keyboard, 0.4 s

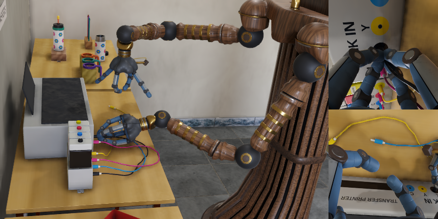R -135 787 1930, 0 100 0, -44 0 -90, 26, tips 0 -23 163, 146 0 158, -1 23 163, -144 0 159. L -202 906 1685, -94 24 -25, -1 69 73, 1, tips 0 12 180, 9 1 177, -1 -8 179, -12 1 179. Base. Camera 959, 4 41 91, 100 -9 0

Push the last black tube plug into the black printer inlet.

L> d2 w1 x1 thumb 0 9 6 index 13 0 8 middle 0 -14 9 ring -13 1 8
